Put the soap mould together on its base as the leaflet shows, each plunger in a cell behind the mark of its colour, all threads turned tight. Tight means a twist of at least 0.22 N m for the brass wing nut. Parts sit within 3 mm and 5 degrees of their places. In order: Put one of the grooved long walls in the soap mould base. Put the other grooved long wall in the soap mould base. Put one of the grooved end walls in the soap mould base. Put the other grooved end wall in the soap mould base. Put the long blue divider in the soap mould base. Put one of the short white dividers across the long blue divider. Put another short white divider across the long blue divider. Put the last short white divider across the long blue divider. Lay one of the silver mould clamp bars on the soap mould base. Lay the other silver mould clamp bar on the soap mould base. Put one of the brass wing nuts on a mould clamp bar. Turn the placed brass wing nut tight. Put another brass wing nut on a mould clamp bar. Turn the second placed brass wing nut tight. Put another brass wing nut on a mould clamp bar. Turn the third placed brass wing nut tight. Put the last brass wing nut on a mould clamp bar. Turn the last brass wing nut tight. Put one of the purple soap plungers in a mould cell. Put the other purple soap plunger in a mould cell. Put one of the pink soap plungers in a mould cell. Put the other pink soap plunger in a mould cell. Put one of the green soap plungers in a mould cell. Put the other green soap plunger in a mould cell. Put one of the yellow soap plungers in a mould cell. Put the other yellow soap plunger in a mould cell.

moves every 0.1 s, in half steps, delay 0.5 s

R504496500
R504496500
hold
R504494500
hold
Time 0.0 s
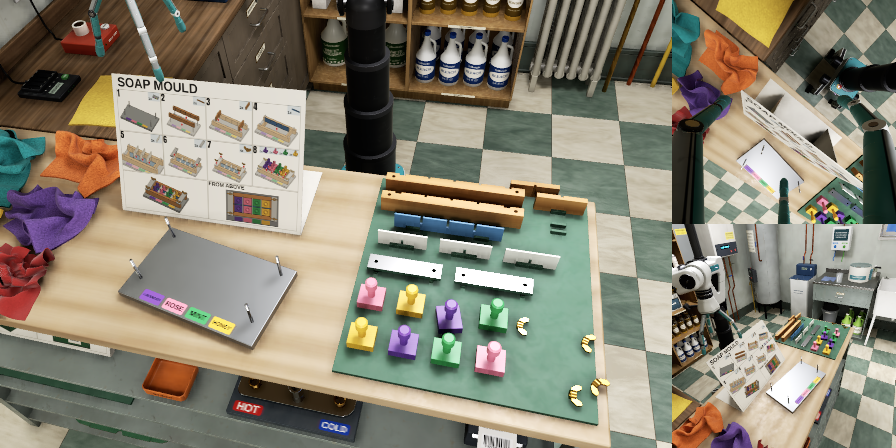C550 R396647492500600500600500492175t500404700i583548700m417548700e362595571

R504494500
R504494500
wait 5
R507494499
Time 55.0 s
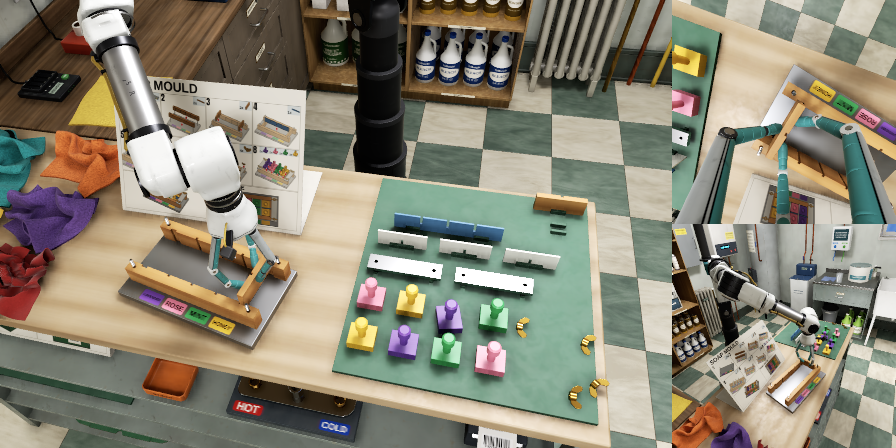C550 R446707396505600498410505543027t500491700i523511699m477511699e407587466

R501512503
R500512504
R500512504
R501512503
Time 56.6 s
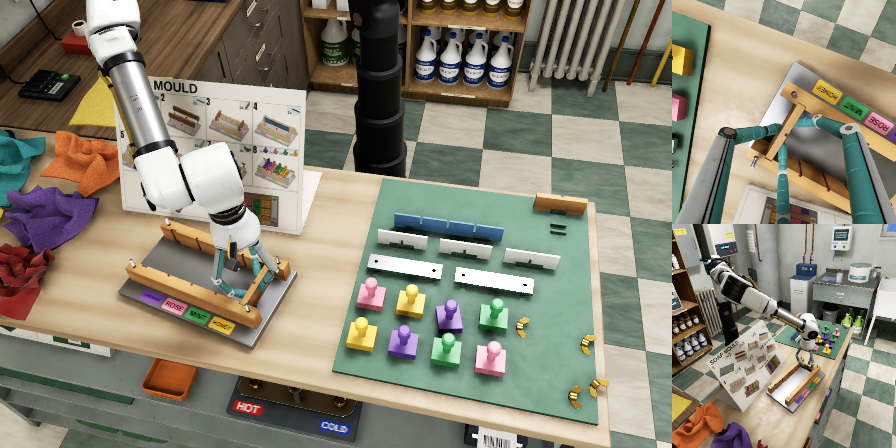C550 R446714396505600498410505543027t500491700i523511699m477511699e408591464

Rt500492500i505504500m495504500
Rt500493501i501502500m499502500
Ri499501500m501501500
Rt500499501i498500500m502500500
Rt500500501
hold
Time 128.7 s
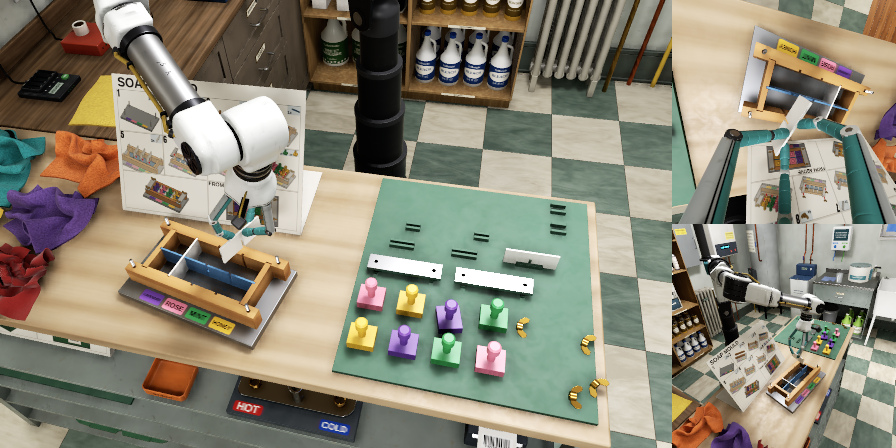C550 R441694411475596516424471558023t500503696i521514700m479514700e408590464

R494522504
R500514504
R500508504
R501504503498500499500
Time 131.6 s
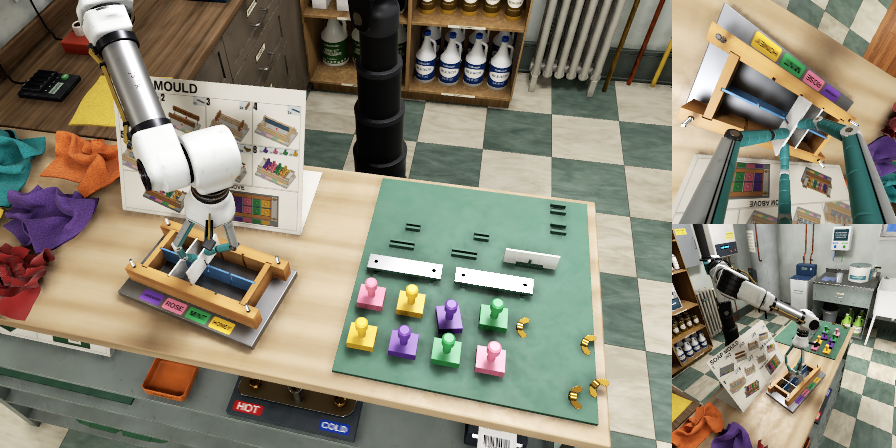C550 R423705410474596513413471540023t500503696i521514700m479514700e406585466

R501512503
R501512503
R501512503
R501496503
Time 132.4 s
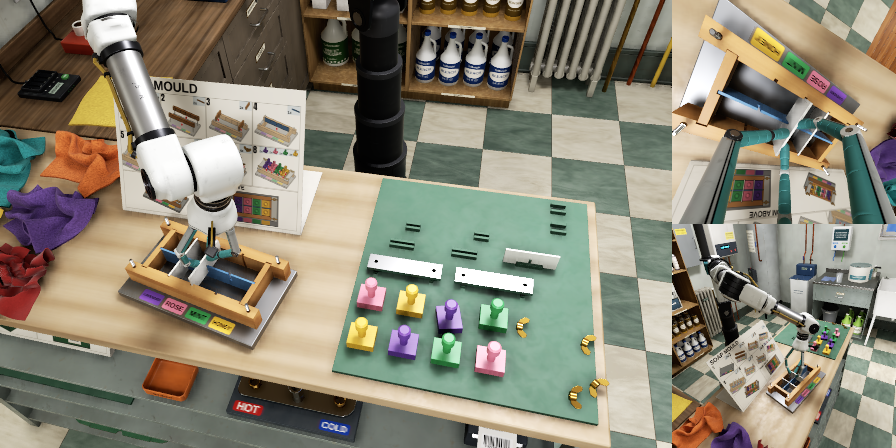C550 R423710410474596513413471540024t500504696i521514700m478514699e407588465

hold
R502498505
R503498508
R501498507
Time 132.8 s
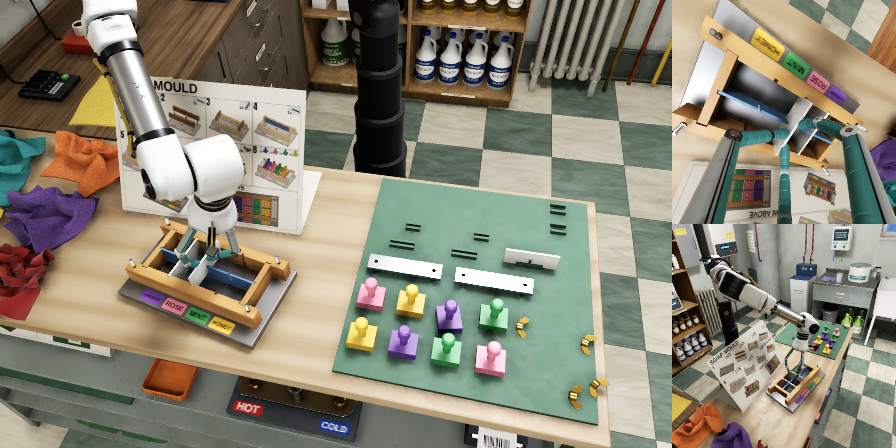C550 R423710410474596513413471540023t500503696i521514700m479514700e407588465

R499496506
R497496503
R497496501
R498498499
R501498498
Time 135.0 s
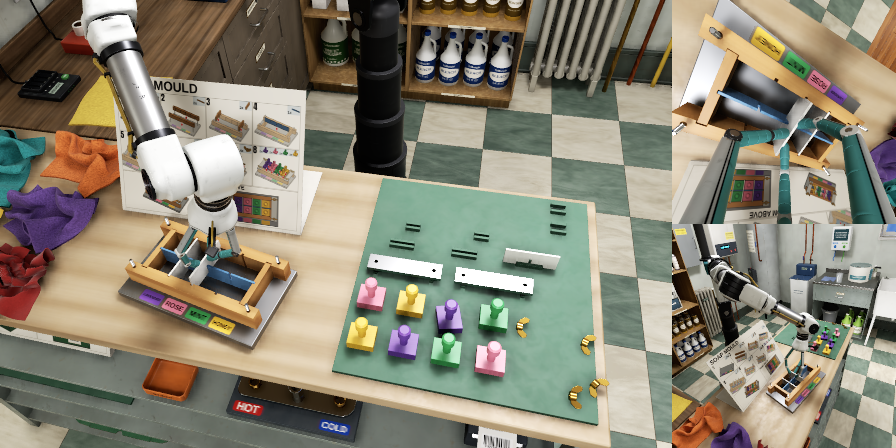C550 R423710410474596513413471540023t500503696i521514700m479514699e407587465

R501510503
R500510504
R500510504
R498510504
R500512504
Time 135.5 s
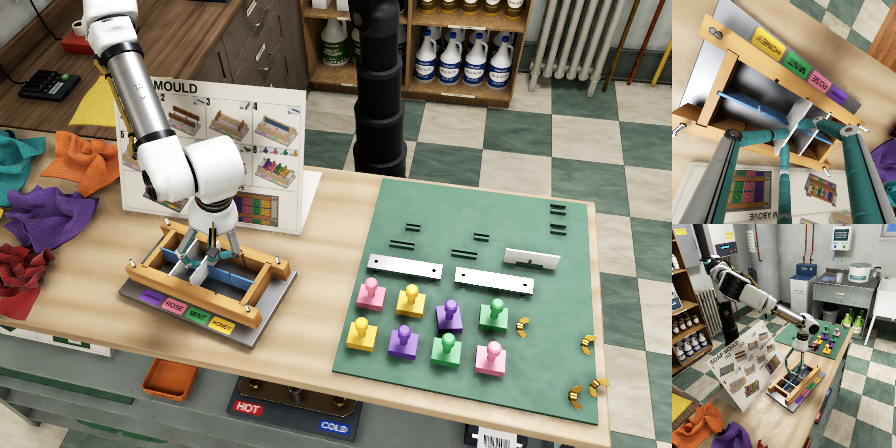C550 R424711410474596513413471540023t500503696i521514700m479514699e407588465

R500512504
R501512503
R501510503
R501496503
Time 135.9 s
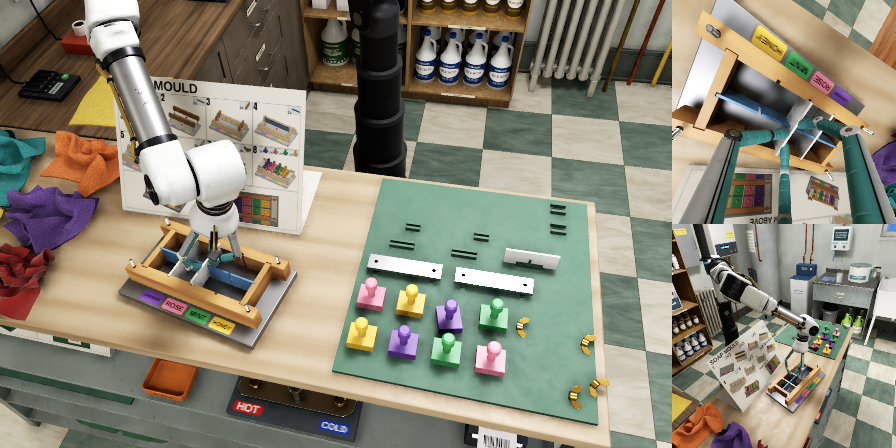C550 R424713410474596513413471540023t500503696i521514700m479514699e407589464

hold
hold
hold
hold
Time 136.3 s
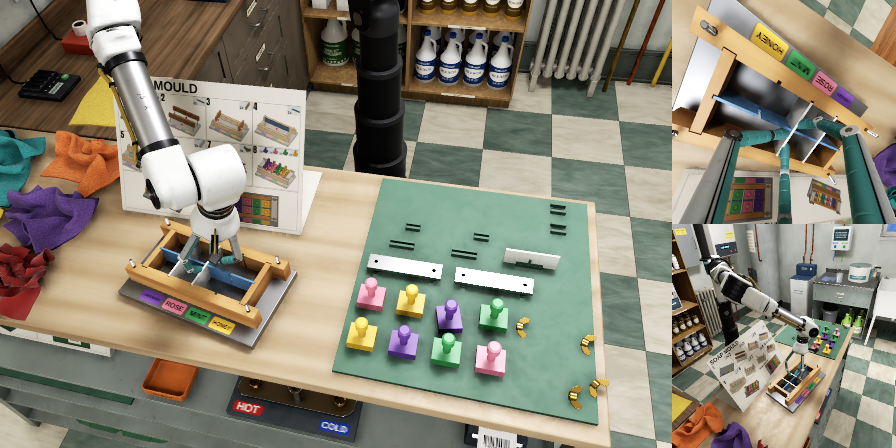C550 R423715410474596513413471540023t500504695i521514700m479514699e408590464

hold
Rt500493503i504502500m496502500
Rt500489503i509505500m492505500
Rt500488504m492505500
Rt500490502i509505500m493504500
Rt500491501i502501500m493503500
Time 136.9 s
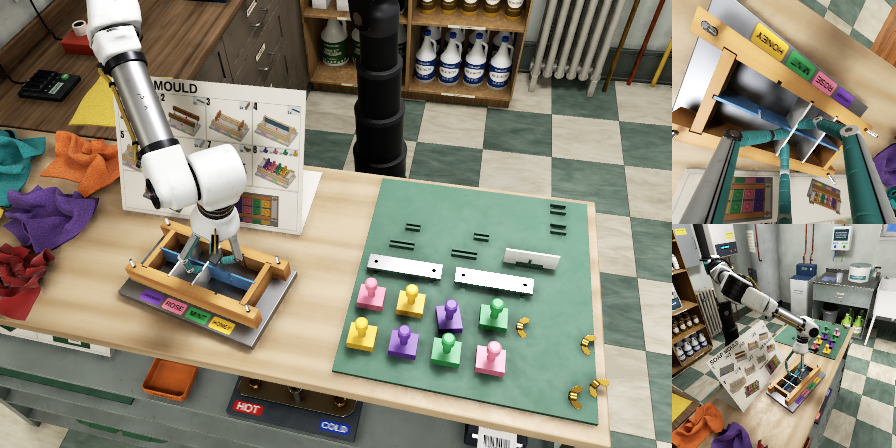C550 R423715410474596513413471540023t500503696i521514700m479514699e408590464

Ri499499500m493502501
Rt500498500m492501502
hold
Rm493500502
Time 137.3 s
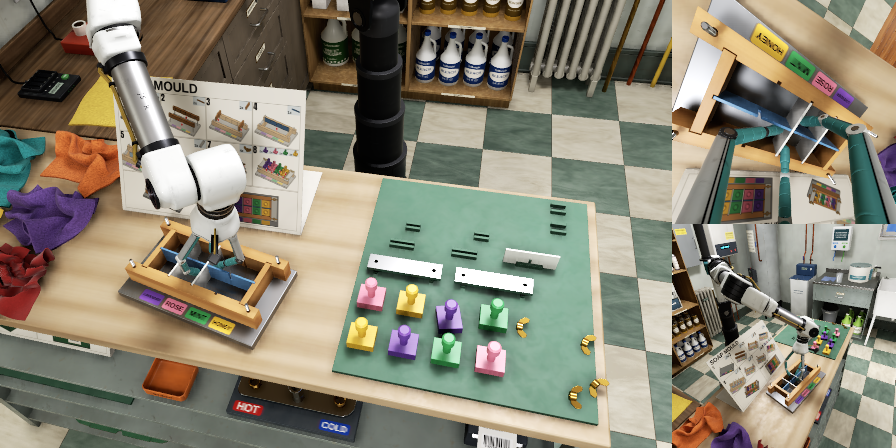C550 R423715410474596513413471540037t500491700i530519700m474517699e408590464

hold
Rm493499502
Rm493499501
Rm492500500
Rm492500499
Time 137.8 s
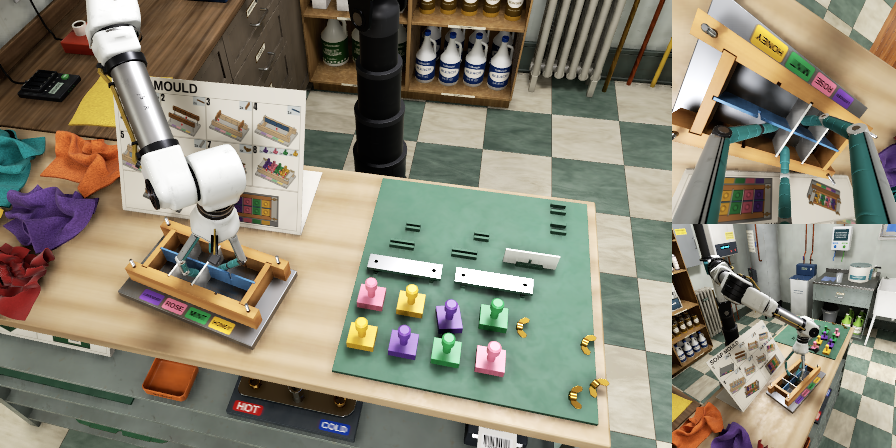C550 R423715410474596513413471540043t500484700i530519700m473517700e408590464

Rm492500499
Rm492501499
R501492507
R501482507m493502501
R500470509m494502502
R501452507m496501502
R504438506m500499502
R518430504501494498500m503499501
R538432503501488498500i500499500m503499500
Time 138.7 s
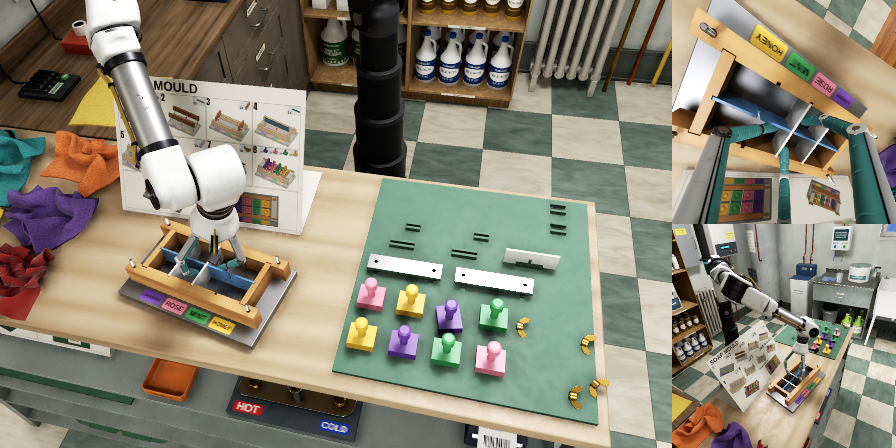C550 R423715410474596513413471540042t500484700i530519700m473516698e408590464

R568444504502478494500i501499500m502500499
R597458503502470494500
R625474504503460493500
R644486504502454490500
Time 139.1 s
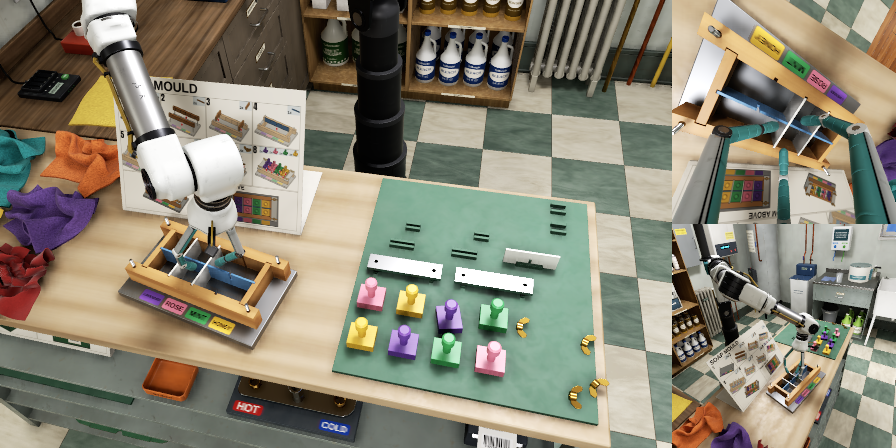C550 R423709410474596513413471540045t500484700i530519700m468518700e407586465

R657494505502448490500
R661496505502448490500
R663496506501446492500
R663496506500446491500
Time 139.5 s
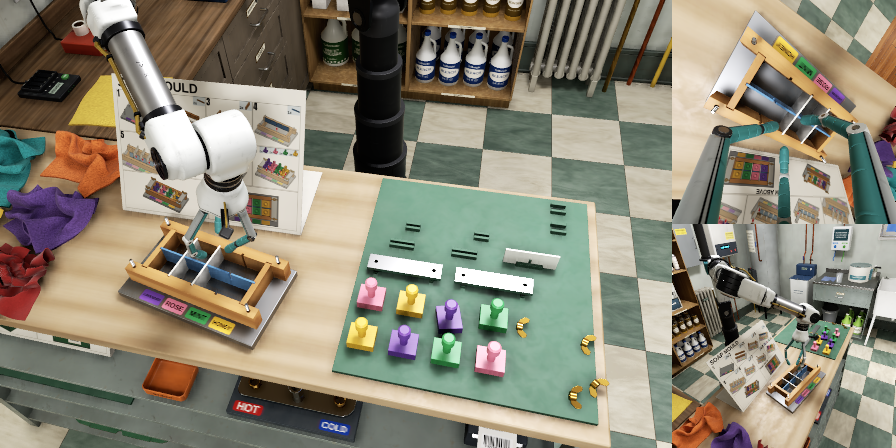C550 R432700410475596511409473531043t500484700i531518700m472517700e406584466

R664496504500446491500
R663498506499446493500
R663496506499446493500e584588452
R663496506498446495500e593576451
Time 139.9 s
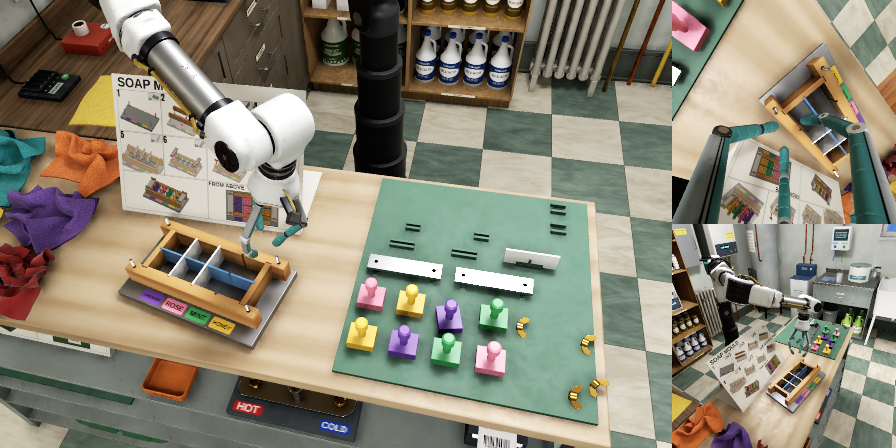C550 R456699410478597506403477505043t500484700i531518700m472517700e410594461

R663496506497446497500e603572453
R663498506497446497500
R663498506496446498500
R663496506494446498500
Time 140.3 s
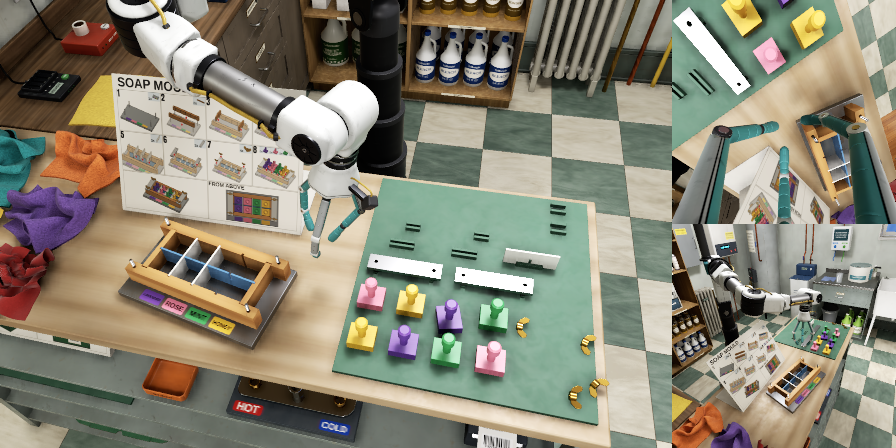C550 R482699410481598500405482476043t500484700i531518700m472517700e420610453

R665496506494444498500
R663496506494444499500
R663496506494444499500
R663498506493446501500
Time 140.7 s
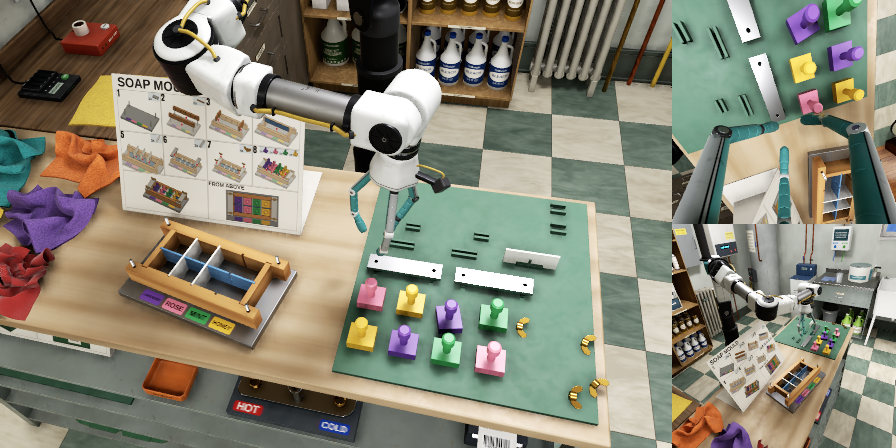C550 R508699410485599494415484449043t500484700i531518700m472517700e436622445

R656500507493448501500
R650504506493450501500
R628514506493458501500
R604524506495466502500
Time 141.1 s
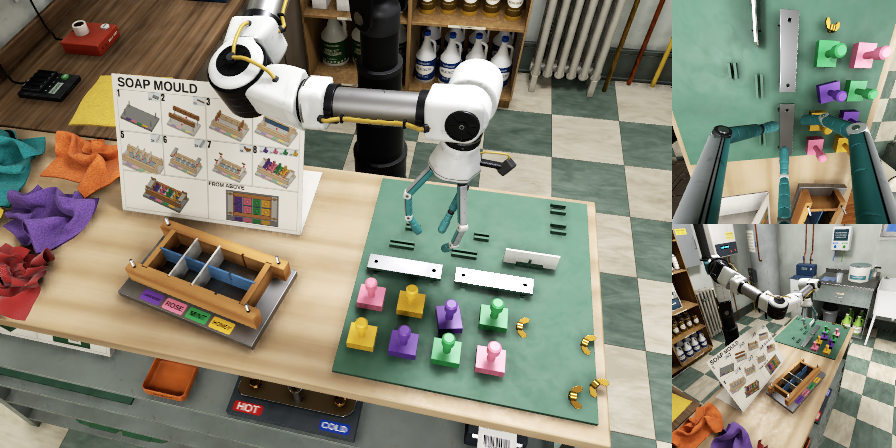C550 R537699409488599487437483424043t500484700i531518700m472517700e462631439

R570532504496476500500
R542536503497484501500
R521532502498492499500
R509526504
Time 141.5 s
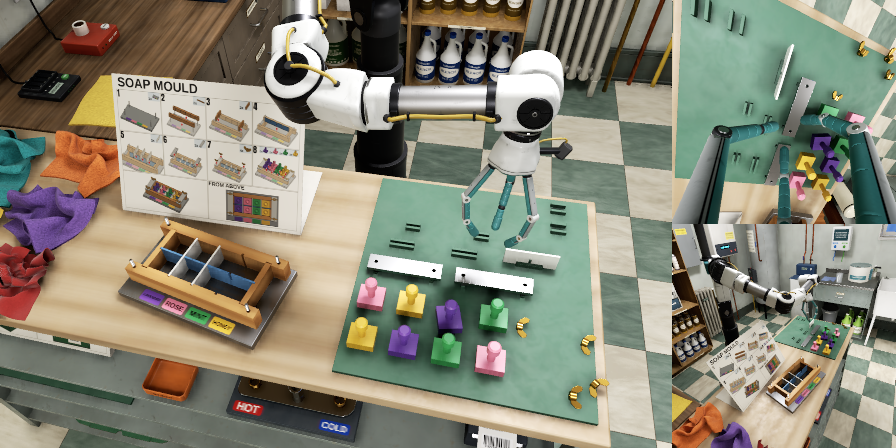C550 R560699409491598482458480411043t500484700i531518700m472517700e478632437

hold
R501506503
hold
hold
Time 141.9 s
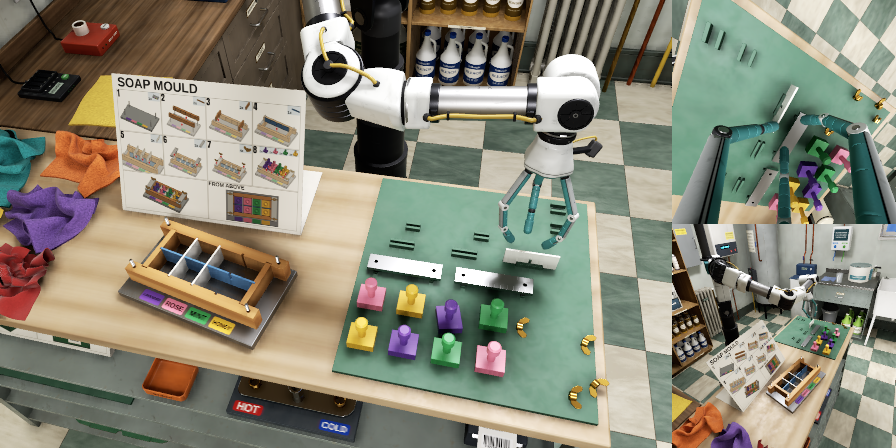C550 R574704409493597479473478406043t500484700i531518700m472517700e490633438

hold
R500504504
R500512504
R500524504500498500500
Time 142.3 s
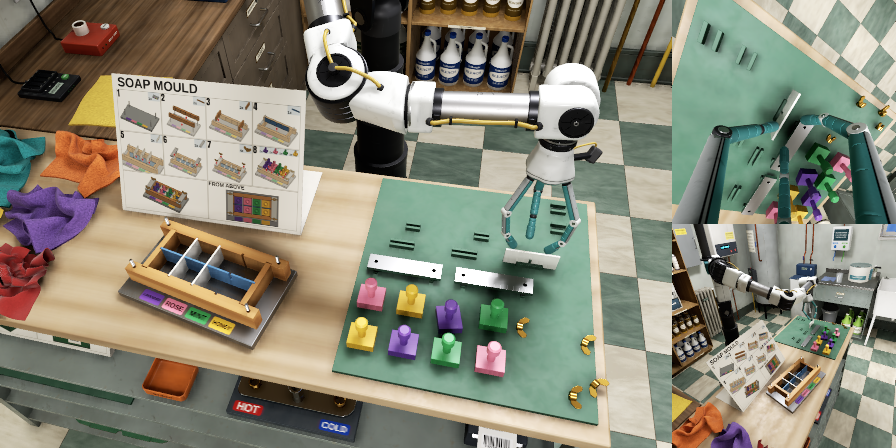C550 R575708409494597479474478406043t500484700i531518700m472517700e491635439

R501534503
R500538504
R502534505
R502524505
R502514505
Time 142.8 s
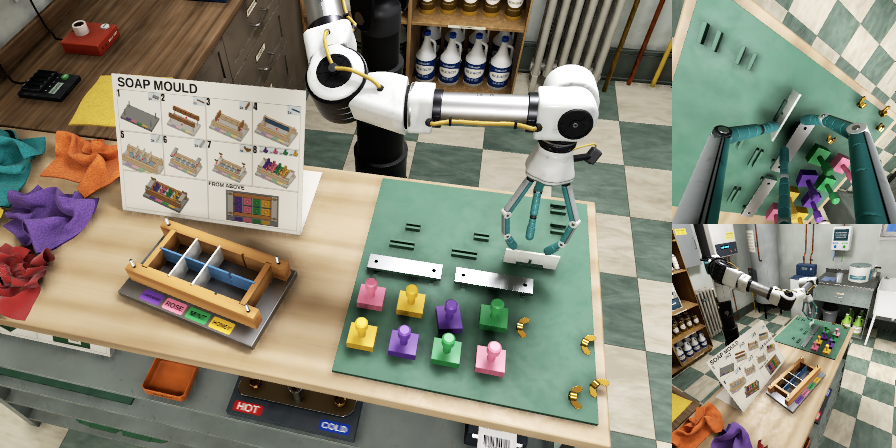C550 R575709409494597478474478406043t500484700i531518700m472517700e491635439

R500506504498500499500
R500502504
hold
hold
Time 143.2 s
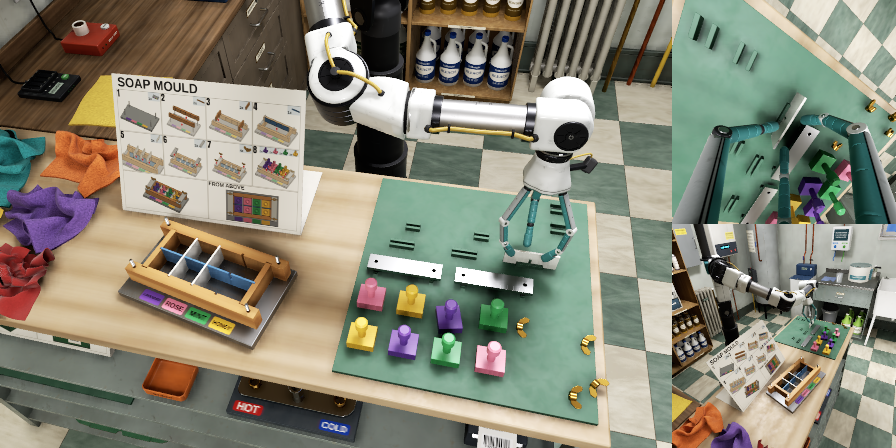C550 R575714410494598479475478406043t500484700i531518700m472517700e491637440

hold
Rt500512497i491495500m507495500
hold
Rt500512497i493496500
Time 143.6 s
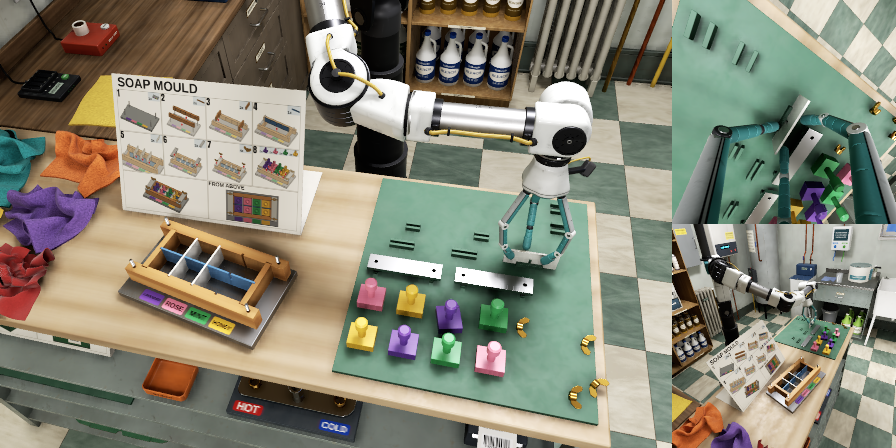C550 R575717410494597478475477406043t500484700i531518700m472517700e492638440

Rt500510497
Rt500509498
Rt500511496i498498499m501499499
Rt500512496i498496499m502497499
